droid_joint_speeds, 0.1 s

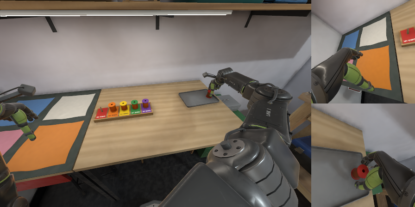R joints 36 87 -44 51 -104 48 -152, 358 -812 866, 0 -1 -100, 53 -85 1, 62, tips 15 9 124, 24 86 126, 6 85 126, -10 41 66, -21 39 60. L joints 57 2 -13 95 7 -115 15, 573 139 1009, 0 0 -100, -100 0 0, 96, tips 15 12 123, 21 -106 124, 4 -106 125, -13 -107 122, -28 -104 102. Torso joints 357. Base. Head -39 40. Camera 88 -57 1335, 59 -48 -65, -63 -78 0

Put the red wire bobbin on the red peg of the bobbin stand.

[0.00, 0.00, 0.00, 0.00, 0.00, 0.00, 0.00, 0.54, 0.000, 0.060, 0.000, 0.000, -0.060, 0.000, 0.000, -0.060, 0.000, 0.000, 0.000, 0.000, 0.000, 0.000, 0.000, 0.00, 0.00, 0.00, 0.00, 0.00, 0.00, 0.00, 0.00, 0.000, 0.000, 0.000, 0.000, 0.000, 0.000, 0.000, 0.000, 0.000, 0.000, 0.000, 0.000, 0.000, 0.000, 0.000, 0.000, 0.000, 0.000, 0.00, 0.00, 0.00]
